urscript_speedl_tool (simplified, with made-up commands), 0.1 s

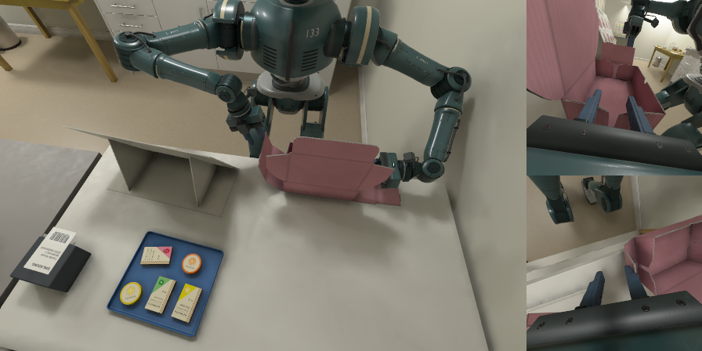R -28 640 563, 35 93 -11, 92 -36 -16, 37. L 289 661 457, -97 18 16, 18 7 98, 45. Base. Camera 738, -1 83 55, 100 1 0

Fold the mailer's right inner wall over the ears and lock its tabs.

right: speedl(in_tool([0.000, 0.162, -0.024, 0.38, -0.37, -0.05]), a=5)
right: rq_move(125)
left: speedl(in_tool([0.000, 0.000, 0.000, 0.00, 0.00, 0.00]), a=5)
left: rq_move(145)
set_base([0.000, 0.000, 0.00])
